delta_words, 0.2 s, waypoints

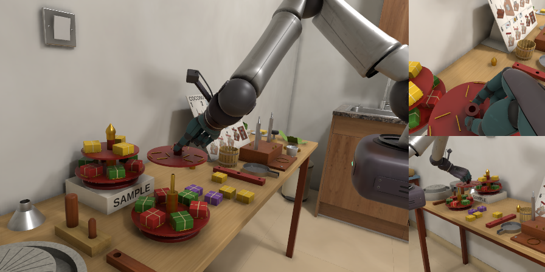R -51 208 703, -63 77 11, 18 0 98, 8, tips 15 30 125, 16 61 126, 7 45 62, -10 43 56, -22 42 51. Base. Camera 395, 2 25 97, 100 -7 0

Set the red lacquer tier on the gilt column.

R left 4 down 10 near 72 ccw 1 close 8t501511497i502491497m500500500r500500500l501499500 B500500500
